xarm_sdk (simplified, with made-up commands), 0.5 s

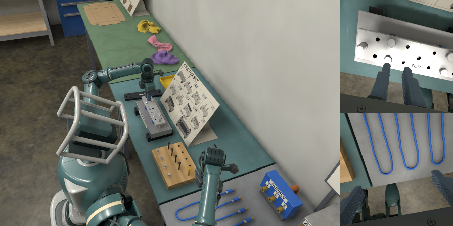R 384 -251 247, 0 0 -100, 0 -100 0, 110. L 403 423 170, 0 0 -100, -1 -100 0, 21. Base. Camera 15 -673 1140, 32 66 -68, 92 -39 5
right.set_servo_cartesian([383.5, -251.2, 246.9, -179.8, -0.1, 0.1])
right.set_gripper_position(850)
left.set_servo_cartesian([402.7, 423.1, 169.9, -179.9, 0.0, -0.7])
left.set_gripper_position(159)
base.move(0.0, 0.0, 0.0)

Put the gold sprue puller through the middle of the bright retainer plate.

right.set_servo_cartesian([383.7, -251.4, 246.8, -179.8, -0.1, 0.1])
left.set_servo_cartesian([412.0, 307.3, 167.8, -179.9, 0.1, -0.7])
left.set_gripper_position(205)
base.move(0.1, -0.1, 0.0)
